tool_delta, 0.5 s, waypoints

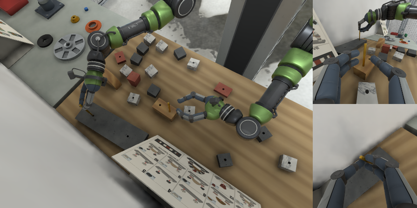R -355 615 288, -52 66 -54, -42 36 84, 0, tips 0 -9 145, 12 9 147, -12 6 145. L 11 643 276, -99 9 14, 14 0 99, 25, tips 0 22 146, 12 -21 147, -12 -21 147. Base. Camera 739, -12 91 41, 99 13 0

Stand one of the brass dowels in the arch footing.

R498502503t500502498i500496499m500500500 L500500500500500500501t500500500i500500500m500500500 B500500500
